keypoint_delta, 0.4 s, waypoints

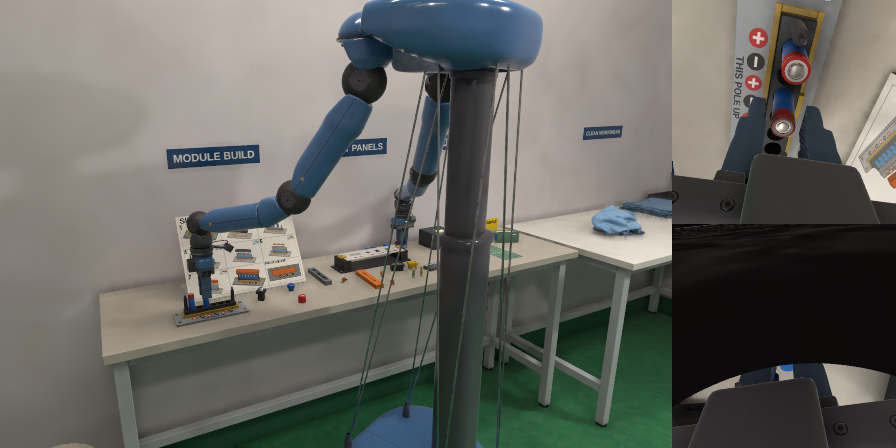R 292 624 2051, 0 100 0, 85 0 53, 17. L -415 573 1378, 0 100 0, -45 0 89, 30. Base. Camera 645, 0 25 97, 100 1 0

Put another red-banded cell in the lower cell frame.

R495480495504500502496500498 L505480500498500504502500496 B500500500
